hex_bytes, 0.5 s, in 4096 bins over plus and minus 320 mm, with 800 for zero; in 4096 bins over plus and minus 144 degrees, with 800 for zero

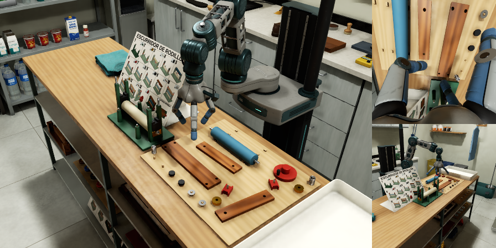R 25 722 1083, 0 100 1, -100 0 1, 51, tips 0 -35 157, 124 0 138, 0 35 157, -124 0 138. Base. Camera 875, 0 56 83, 100 0 0

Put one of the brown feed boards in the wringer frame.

8F76239DC7FE801611AE7800800800800800800800800800800800800800800800
